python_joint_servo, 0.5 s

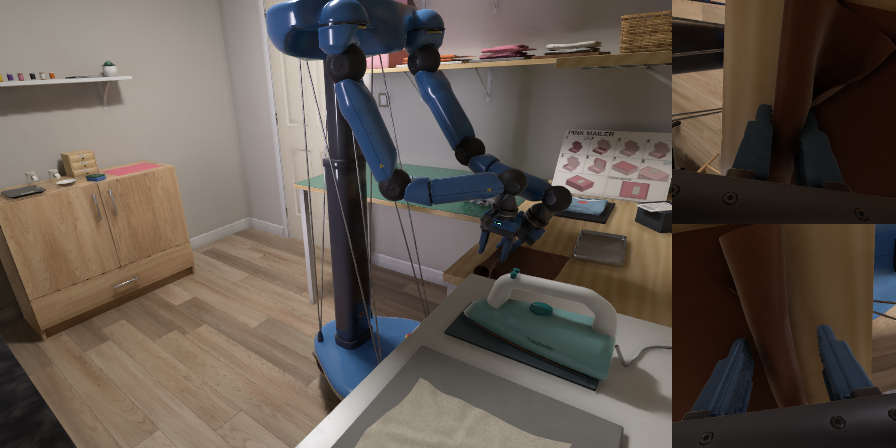R joints -24 16 84 3 -107 -66, 462 -33 850, -15 0 -99, -99 0 15, 56. L joints -15 31 48 10 -113 -73, 460 78 825, -57 -1 -82, 82 1 -57, 23. Torso joints 732. Base. Camera 831 -1129 1380, -63 69 -36, 76 65 -6
right.servo_j([-0.415, 0.275, 1.458, 0.061, -1.870, -1.146])
right.gripper.move(0.056)
left.servo_j([-0.264, 0.544, 0.839, 0.167, -1.967, -1.282])
left.gripper.move(0.023)
torso.move(0.732)
base.move(0.000, 0.000, 0.000)

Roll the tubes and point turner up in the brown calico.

right.servo_j([-0.500, 0.073, 1.715, -0.085, -1.631, -1.087])
left.servo_j([-0.263, 0.545, 0.838, 0.168, -1.966, -1.283])
left.gripper.move(0.019)
